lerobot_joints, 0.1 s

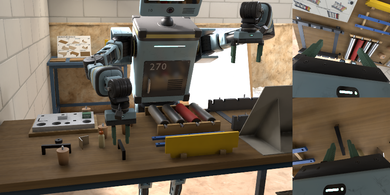R joints 96 32 -79 52 79 -87 17, 631 -325 906, -1 1 -100, 5 -100 -1, 38. L joints 131 42 -90 90 107 -105 50, 500 244 1185, 0 1 -100, 0 -100 -1, 110. Torso joints 464. Base. Camera 1656 -442 1363, -94 20 -27, 20 98 1
{"right_j1.pos": 95.7, "right_j2.pos": 31.8, "right_j3.pos": -78.7, "right_j4.pos": 52.3, "right_j5.pos": 78.9, "right_j6.pos": -86.7, "right_j7.pos": 16.6, "right_grip.pos": 34, "left_j1.pos": 131.3, "left_j2.pos": 41.7, "left_j3.pos": -89.7, "left_j4.pos": 89.9, "left_j5.pos": 106.8, "left_j6.pos": -105.5, "left_j7.pos": 50.4, "left_grip.pos": 100, "t1.pos": 464.3, "forward.pos": 0.0, "left.pos": 0.0, "turn_left.pos": 0.0}

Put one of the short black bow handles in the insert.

{"right_j1.pos": 94.3, "right_j2.pos": 31.0, "right_j3.pos": -78.6, "right_j4.pos": 51.0, "right_j5.pos": 78.3, "right_j6.pos": -85.2, "right_j7.pos": 16.1, "right_grip.pos": 34, "left_j1.pos": 131.4, "left_j2.pos": 41.7, "left_j3.pos": -89.6, "left_j4.pos": 90.0, "left_j5.pos": 106.8, "left_j6.pos": -105.5, "left_j7.pos": 50.5, "left_grip.pos": 100, "t1.pos": 464.3, "forward.pos": 0.0, "left.pos": 0.0, "turn_left.pos": 0.0}
